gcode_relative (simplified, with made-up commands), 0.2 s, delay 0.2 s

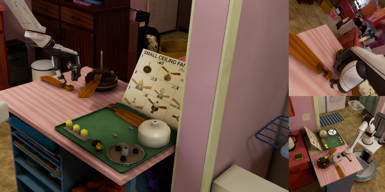R 636 -79 62, -9 -31 -95, 96 -29 0, 42, tips 21 35 177, 33 98 178, 9 98 178, -14 57 94, -30 55 85. Base. Camera -763 -1047 765, 84 33 -42, 39 -92 6

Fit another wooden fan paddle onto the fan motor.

G91 G1 X0.0 Y-0.8 Z-13.3 A0.0 B0.0 C0.0 S42.4
